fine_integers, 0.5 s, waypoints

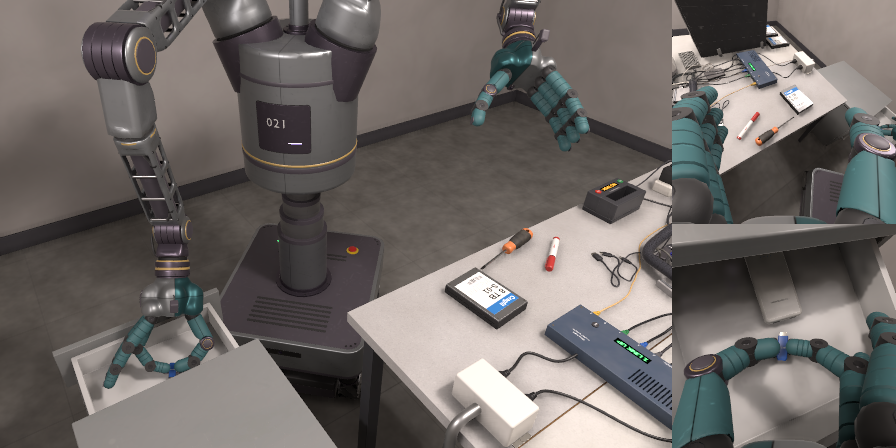R 664 -162 18, 58 12 -80, 45 -87 19, 8, tips 0 -21 209, 37 137 226, 0 15 211, -37 137 226. L 213 607 548, 87 9 -48, 19 -97 17, 202, tips 0 120 232, 37 -117 234, 0 -117 234, -37 -117 234. Camera 1416 382 1052, -81 -15 -57, -19 98 1
66381,-16198,1826,28452,7754,9677,758,0,-2082,20873,3685,13733,22610,0,1506,21077,-3685,13736,22608,21259,60727,54765,26357,3881,15734,20170,0,11955,23180,3685,-11687,23449,0,-11687,23449,-3685,-11687,23449

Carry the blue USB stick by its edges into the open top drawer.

66319,-16153,1071,28449,7738,9676,0,0,-1738,20700,3685,13774,22587,0,1100,20870,-3685,13776,22585,21249,60740,54762,26353,3886,15736,20170,0,11957,23179,3685,-11692,23446,0,-11692,23446,-3685,-11692,23446
